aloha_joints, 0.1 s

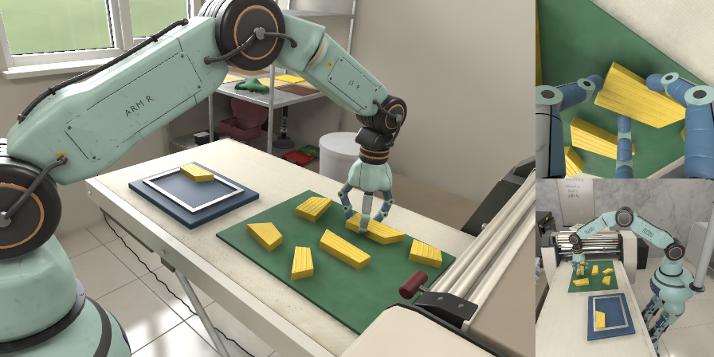R joints 20 49 68 3 57 73, 579 -222 33, 0 0 -100, -9 -100 0, 55, tips 0 -35 147, 31 18 146, -31 17 146. Torso joints 290. Base. Camera -151 -505 495, 71 55 -44, 62 -78 4
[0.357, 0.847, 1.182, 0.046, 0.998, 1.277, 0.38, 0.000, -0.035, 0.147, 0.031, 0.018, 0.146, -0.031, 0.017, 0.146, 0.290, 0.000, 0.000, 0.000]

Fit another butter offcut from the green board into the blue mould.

[0.355, 0.816, 1.189, 0.045, 1.023, 1.246, 0.28, 0.000, -0.031, 0.146, 0.025, 0.014, 0.145, -0.025, 0.014, 0.145, 0.290, 0.000, 0.000, 0.000]
